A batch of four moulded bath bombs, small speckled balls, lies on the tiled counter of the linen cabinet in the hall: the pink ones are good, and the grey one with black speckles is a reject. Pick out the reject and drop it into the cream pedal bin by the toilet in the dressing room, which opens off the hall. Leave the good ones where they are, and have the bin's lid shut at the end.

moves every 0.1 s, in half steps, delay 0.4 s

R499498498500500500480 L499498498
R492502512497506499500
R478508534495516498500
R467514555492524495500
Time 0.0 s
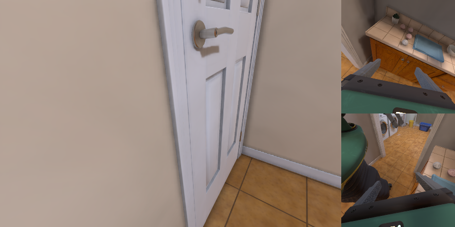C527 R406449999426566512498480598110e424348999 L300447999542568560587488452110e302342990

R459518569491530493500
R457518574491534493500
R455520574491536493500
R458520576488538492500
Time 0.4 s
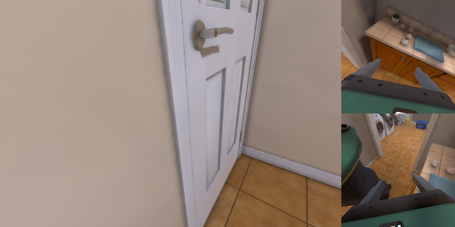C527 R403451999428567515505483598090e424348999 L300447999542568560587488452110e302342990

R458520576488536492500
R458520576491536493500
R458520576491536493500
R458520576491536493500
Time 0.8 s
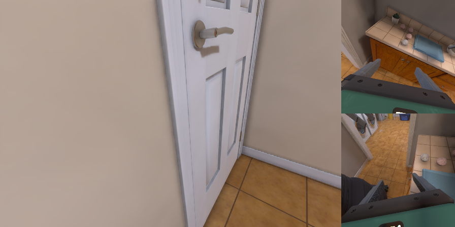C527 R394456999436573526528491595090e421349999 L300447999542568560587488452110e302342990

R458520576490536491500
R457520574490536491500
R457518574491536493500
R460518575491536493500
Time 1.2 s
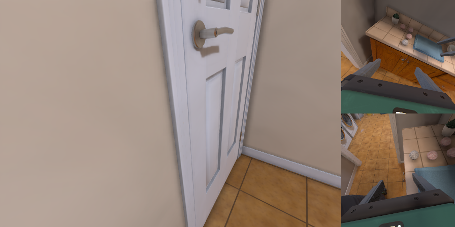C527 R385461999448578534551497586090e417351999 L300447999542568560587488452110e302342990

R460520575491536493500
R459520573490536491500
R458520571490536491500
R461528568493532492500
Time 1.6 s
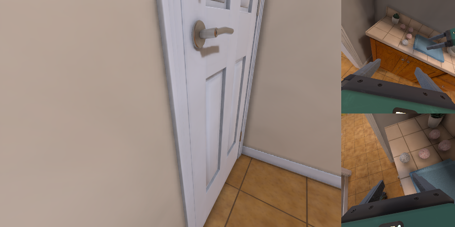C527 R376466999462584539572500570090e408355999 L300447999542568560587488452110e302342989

R468540563493526494500
R478548549496518495500
R485550535
R494536519
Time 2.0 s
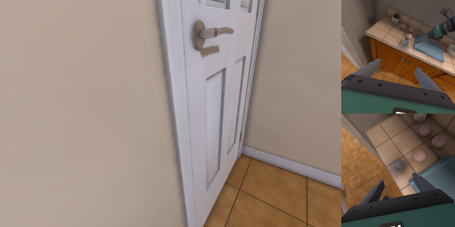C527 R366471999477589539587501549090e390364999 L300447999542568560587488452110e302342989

hold
R504498499503500501500
hold
hold
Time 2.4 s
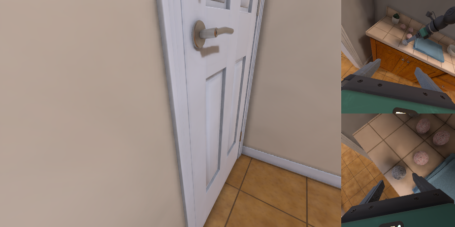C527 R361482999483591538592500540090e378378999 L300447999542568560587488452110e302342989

R498510505
R494532513
R493550520
R492556524
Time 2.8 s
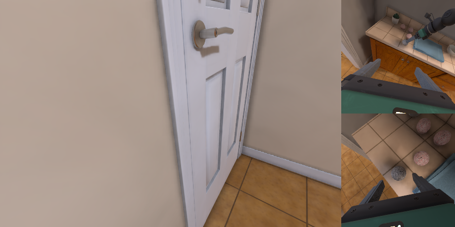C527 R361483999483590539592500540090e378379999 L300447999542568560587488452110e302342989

R492554524
R493546520
R495536515
R498528511
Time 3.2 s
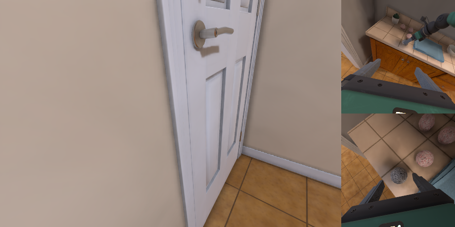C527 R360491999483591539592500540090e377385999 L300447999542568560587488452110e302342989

R498516507
hold
hold
R501496497500500500495
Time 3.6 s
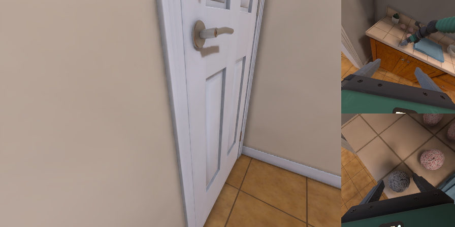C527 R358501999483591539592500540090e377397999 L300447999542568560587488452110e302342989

hold
R503498497500500500495
hold
R501496497500500500495
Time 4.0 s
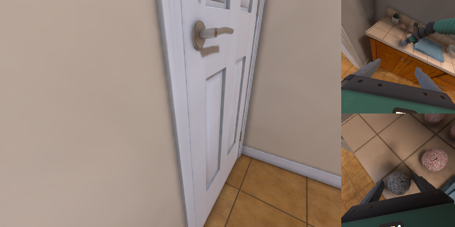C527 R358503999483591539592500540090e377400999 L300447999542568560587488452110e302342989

hold
R501496497501500502495
hold
R504496499502500499495
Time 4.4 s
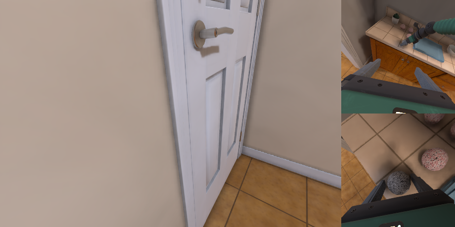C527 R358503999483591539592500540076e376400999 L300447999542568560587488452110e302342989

hold
R501496497500500500495
hold
hold
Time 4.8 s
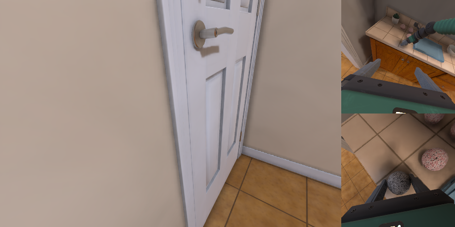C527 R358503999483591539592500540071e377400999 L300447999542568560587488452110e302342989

R501498497500500500495
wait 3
R503492497
R505466492
R509434484
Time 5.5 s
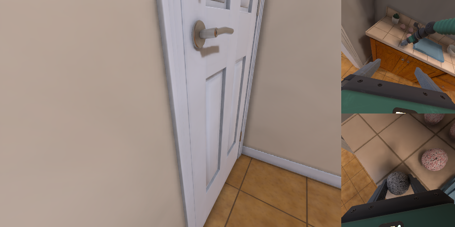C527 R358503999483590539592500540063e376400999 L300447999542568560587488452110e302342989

R515410471
R523400459
R533406445498504501500
R541418431497508499500 L503496503
R548436422495512498500 L503498526504496500500
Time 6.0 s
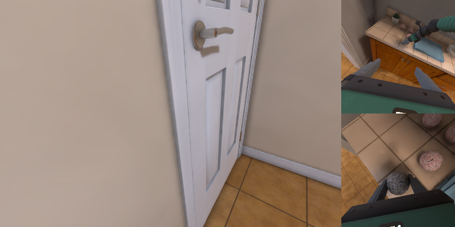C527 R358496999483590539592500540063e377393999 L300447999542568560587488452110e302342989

R555450413493514498500 L503502554509494501500
R557464408494514500500 L508506578511492502500
R561474407495514498500e530442442 L514510593511490502500
R560478405495514498500 L519512597513488501500
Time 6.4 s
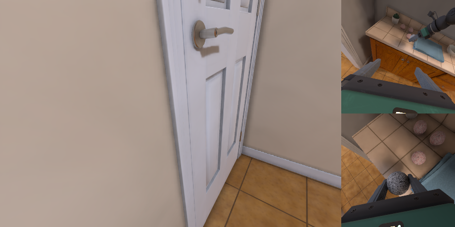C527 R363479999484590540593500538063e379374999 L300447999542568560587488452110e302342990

R562476404493514498500 L525516595515488501500
R562476404493514498500 L530520591515488501500
R562478404495514498500 L533522588514486503500
R559478407495514498500 L537522582514486503500
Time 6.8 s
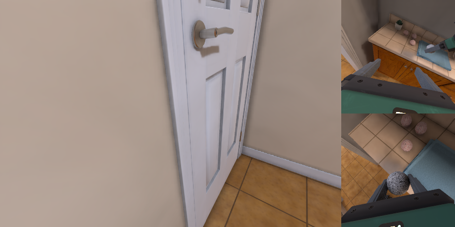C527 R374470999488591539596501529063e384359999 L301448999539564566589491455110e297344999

R557480412494514500500 L540522573513488501500
R549482426496512500500 L535520559513490501500
R538486443497508497500 L529516543511492502500
R520492467497504499500 L517508522
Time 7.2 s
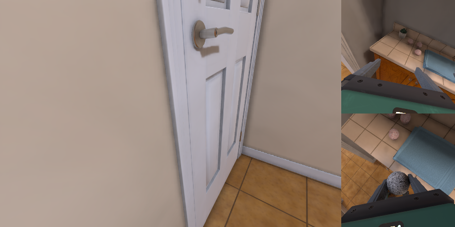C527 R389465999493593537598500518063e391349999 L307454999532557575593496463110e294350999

R506496487 L505502507
hold
hold
hold
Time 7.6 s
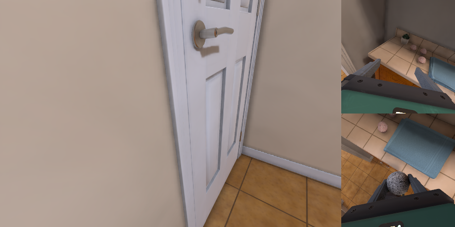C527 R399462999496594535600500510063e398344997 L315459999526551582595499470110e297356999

hold
R502494495 L502494495
R502492495 L502492495
hold
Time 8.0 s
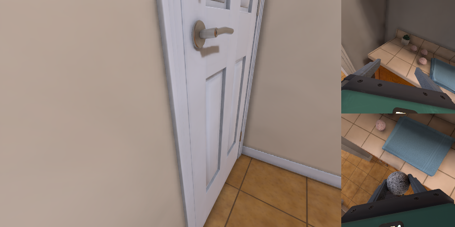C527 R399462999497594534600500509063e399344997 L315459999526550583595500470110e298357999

hold
hold
hold
B500500498
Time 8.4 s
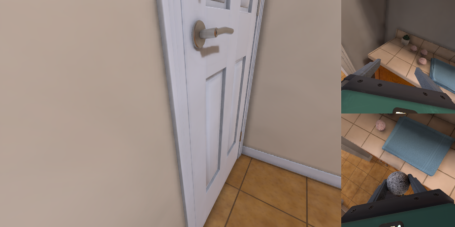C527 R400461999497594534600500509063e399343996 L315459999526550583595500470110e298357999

B500500494
B500500489
L501496497 B500500483
B499500478
B499500474
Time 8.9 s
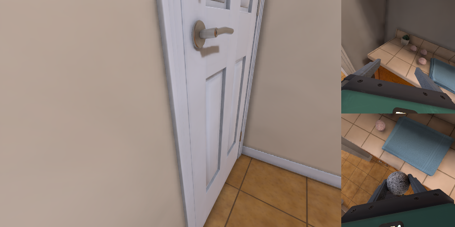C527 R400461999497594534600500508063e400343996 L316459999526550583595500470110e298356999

B500500469
B500500464
B499499459
B499499455
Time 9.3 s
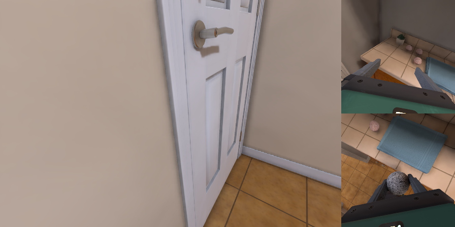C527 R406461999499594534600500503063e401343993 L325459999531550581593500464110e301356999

B499500451
B499500447
B499500443
B499500439
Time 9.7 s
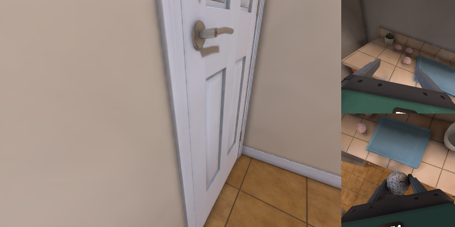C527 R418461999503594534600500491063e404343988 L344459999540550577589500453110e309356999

B498500436
B498499433
B499499430
B499500427
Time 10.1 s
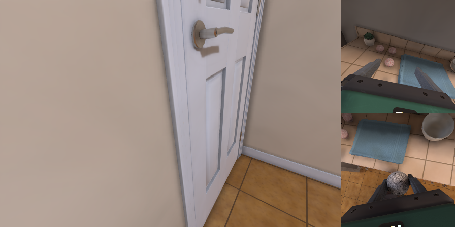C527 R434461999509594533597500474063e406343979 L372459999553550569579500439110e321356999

B499500424
B499499422
B498499421
B498500420
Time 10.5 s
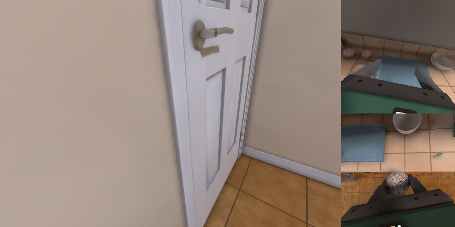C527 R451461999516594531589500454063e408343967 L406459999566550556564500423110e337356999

B498500419
B499500417
B499499416
B498499417
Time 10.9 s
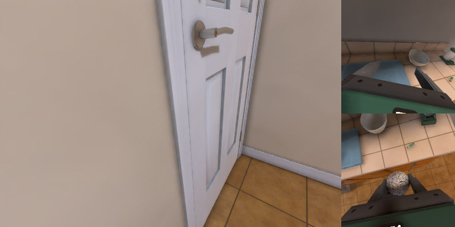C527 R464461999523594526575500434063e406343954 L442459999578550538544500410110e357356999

R499496498498502501500 B498500417
B498500417
B499499418
B499499419
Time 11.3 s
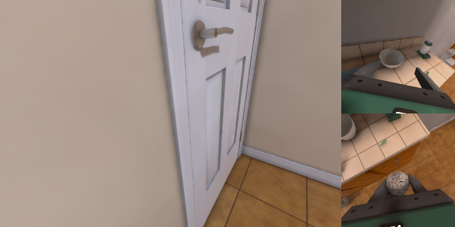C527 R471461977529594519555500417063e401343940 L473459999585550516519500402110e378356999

B498500420
B498500422
B499500424
B499500426
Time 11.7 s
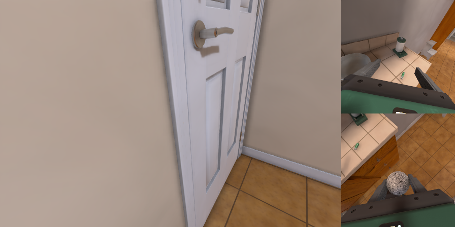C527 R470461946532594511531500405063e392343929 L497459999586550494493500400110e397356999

B498499428
B498499431
B499500434
B499500437
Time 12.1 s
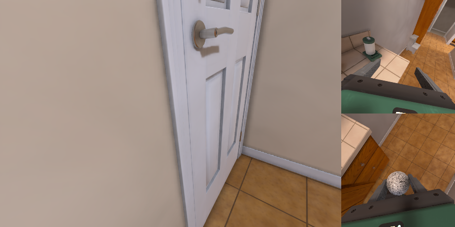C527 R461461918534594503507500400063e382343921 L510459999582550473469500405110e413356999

B499500441
B499500445
B499500449
B499499453
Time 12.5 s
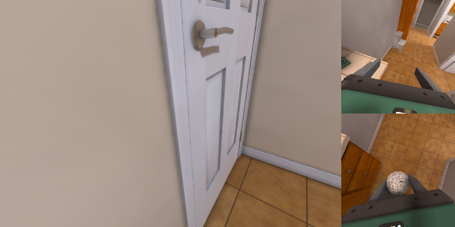C527 R448461896534594495486500401063e371343915 L513459967575550456450500414110e423356999

B499499457
B499500461
B499500466
B500500471
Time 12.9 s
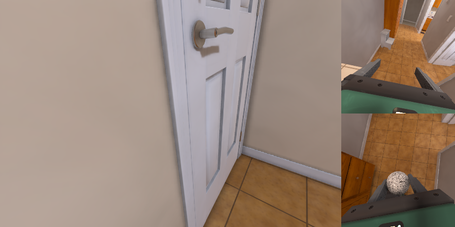C527 R436461883532594490471500404063e361343913 L512459943567550446437500422110e429356995

B500500476
B500500481
B500500486
B500500491
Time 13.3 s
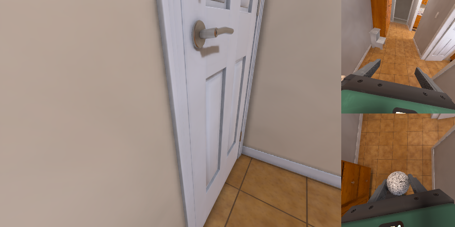C527 R425461873531594486459500409063e354343912 L507459924560550438428500431110e432356985

hold
hold
hold
hold
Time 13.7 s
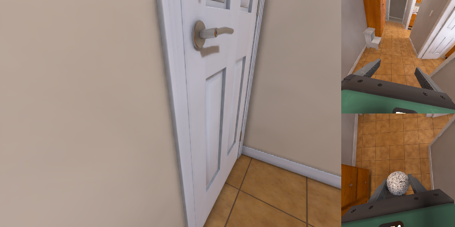C527 R419461868530594484453500412063e351343912 L504459913556550434424500436110e433356980

B503500500
B506500499
B510500499
B514499500
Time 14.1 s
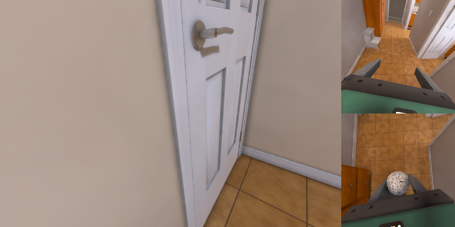C527 R419461868530594484453500412063e351343912 L504459913556550434423500436110e433356980

B517499500
B520499499
B524500499
B528499499
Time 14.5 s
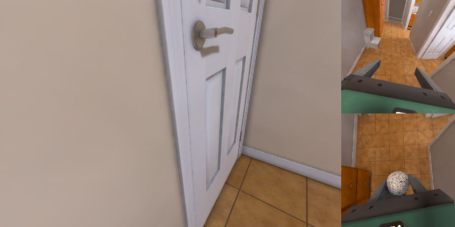C527 R420461867530594484453500412063e353344911 L506458912556550433423500436110e435357978

B531499499
B534499499
B537499498
B540499498
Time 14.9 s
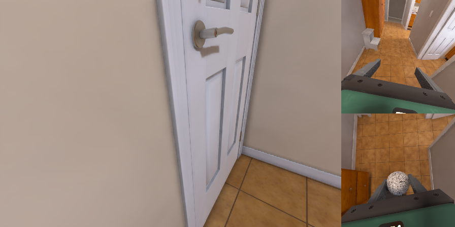C527 R429461860530594484453500412063e360344905 L514458905555550433423500436110e443357973

B543499498
B546498498
B549498499
B551498499
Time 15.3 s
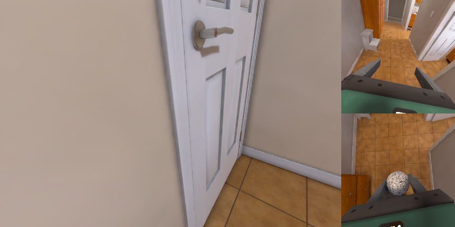C527 R441461851530594484452500412063e372344896 L527459895555550433423500436110e455357963

B553498498
B556498497
B559498497
B561498498
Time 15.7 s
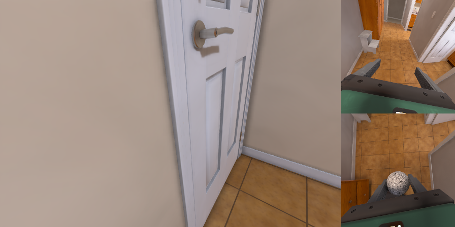C527 R455461839530594484452500412063e389344884 L542459883555550433423500437110e472357951

B563498498
B564498498
B566498498
B568498497
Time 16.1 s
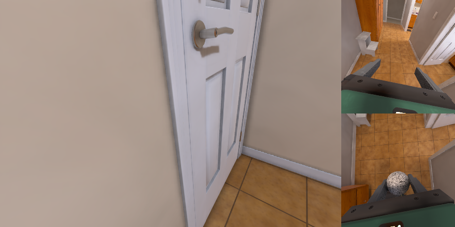C527 R477461822530594483451500413063e408344869 L564459865554550432422500437110e492356935

B569498497
B570498497
B571497497
B572497497
